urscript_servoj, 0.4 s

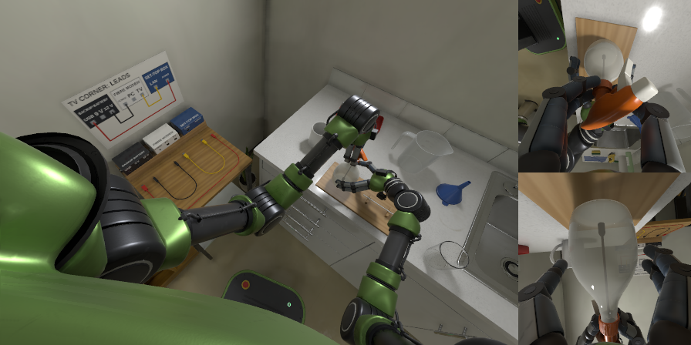R joints 10 4 101 46 -52 -159, 607 -130 86, 27 82 -50, -95 31 0, 108, tips 0 -64 145, 12 62 146, -12 62 147. L joints -30 34 90 1 -82 -163, 612 -119 177, -5 -20 -98, 96 -29 1, 17, tips 0 17 144, 12 -14 145, -12 -20 146. Torso joints 692. Base. Camera 98 24 772, 48 20 -85, 37 -93 0
servoj([0.1758, 0.0623, 1.7556, 0.8010, -0.9083, -2.7785]) # right
rq_move(36) # right
set_thumb([0.000, -0.064, 0.145]) # right
set_index([0.012, 0.062, 0.146]) # right
set_middle([-0.012, 0.062, 0.147]) # right
servoj([-0.5235, 0.5930, 1.5767, 0.0093, -1.4299, -2.8396]) # left
rq_move(220) # left
set_thumb([0.000, 0.017, 0.144]) # left
set_index([0.012, -0.014, 0.145]) # left
set_middle([-0.012, -0.020, 0.146]) # left
set_torso([0.692])
set_base([0.000, 0.000, 0.0000])

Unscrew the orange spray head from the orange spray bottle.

servoj([0.1863, 0.0897, 1.7295, 0.8452, -0.9568, -2.8367]) # right
rq_move(35) # right
servoj([-0.5113, 0.5924, 1.5754, 0.0649, -1.4227, -2.8972]) # left
rq_move(250) # left
set_thumb([0.000, -0.016, 0.126]) # left
set_index([0.012, 0.010, 0.133]) # left
set_middle([-0.012, 0.017, 0.124]) # left
set_base([0.000, 0.000, -0.0002])
